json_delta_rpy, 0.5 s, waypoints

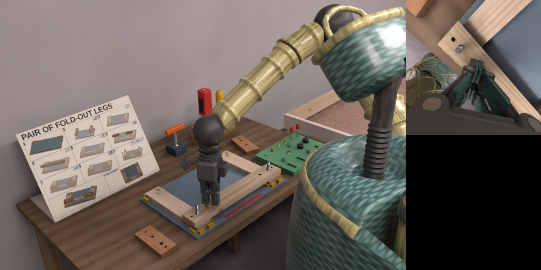R 516 98 86, 2 1 -100, 67 -74 1, 0. Camera -418 644 862, 77 -44 -46, -52 -85 -5

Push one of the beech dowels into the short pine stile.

{"arm": {"position": {"x": -0.3, "y": -0.9, "z": -1.1}, "rotation": {"roll": -0.9, "pitch": 1.3, "yaw": 0.0}}}
